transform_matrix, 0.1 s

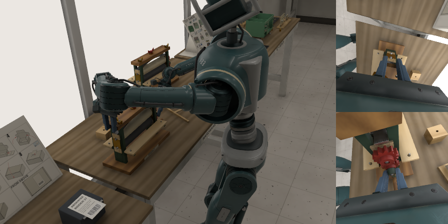R 403 -202 103, 18 65 -74, 97 -26 1, 21. L 486 119 217, 0 2 -100, 97 -25 0, 25. Base. Camera -92 1188 986, 25 -82 -51, -96 -27 -5
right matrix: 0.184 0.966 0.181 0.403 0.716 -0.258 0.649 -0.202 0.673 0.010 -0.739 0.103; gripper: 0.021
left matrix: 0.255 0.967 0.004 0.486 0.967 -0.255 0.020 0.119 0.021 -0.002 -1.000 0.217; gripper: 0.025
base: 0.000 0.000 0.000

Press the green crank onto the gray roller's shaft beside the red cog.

right matrix: 0.176 0.966 0.189 0.405 0.690 -0.258 0.676 -0.194 0.702 0.011 -0.713 0.103; gripper: 0.000
left matrix: 0.256 0.967 -0.001 0.485 0.967 -0.256 -0.001 0.116 -0.002 -0.001 -1.000 0.216
